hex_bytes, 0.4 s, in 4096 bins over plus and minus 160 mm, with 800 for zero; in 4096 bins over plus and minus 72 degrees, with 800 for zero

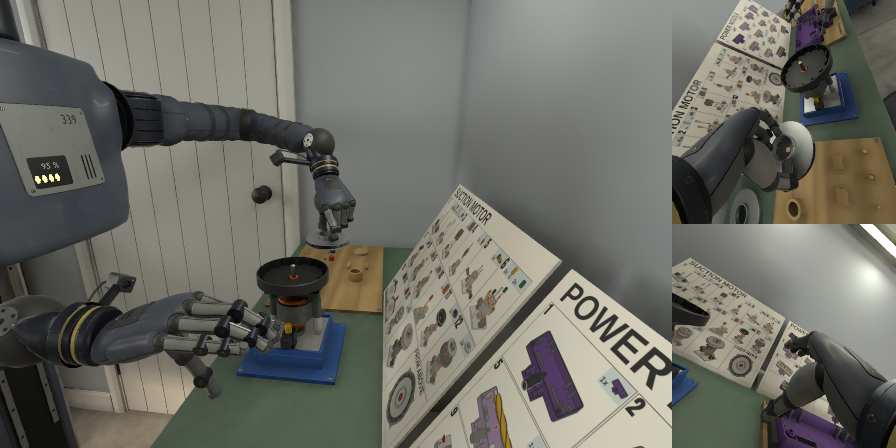R -110 246 313, 77 64 2, 64 -76 -11, 96, tips 15 -12 123, 21 106 124, 4 106 125, -13 107 122, -28 104 102. L -18 230 681, 1 100 1, -32 -1 95, 25, tips 16 -20 107, 17 -73 107, 6 -45 63, -10 -42 56, -22 -41 51. Base. Camera 372, 0 28 96, 100 1 0

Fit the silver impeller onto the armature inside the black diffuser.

800800800800800800000800800800800800800800800800800800800800800800A9D44E66A7FD802964E5F800800800800800800800800800800800800800800800800800800
